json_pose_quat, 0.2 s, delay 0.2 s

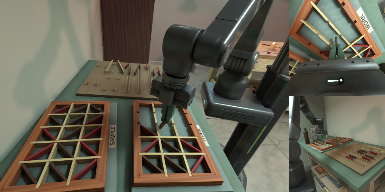R 370 423 68, 0 0 -100, -92 39 -1, 5. Camera 388 796 368, 13 -84 -53, -98 -20 8
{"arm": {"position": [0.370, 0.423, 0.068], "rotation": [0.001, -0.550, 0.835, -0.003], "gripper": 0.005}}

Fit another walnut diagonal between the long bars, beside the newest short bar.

{"arm": {"position": [0.365, 0.430, 0.065], "rotation": [0.001, -0.544, 0.839, -0.002], "gripper": 0.000}}
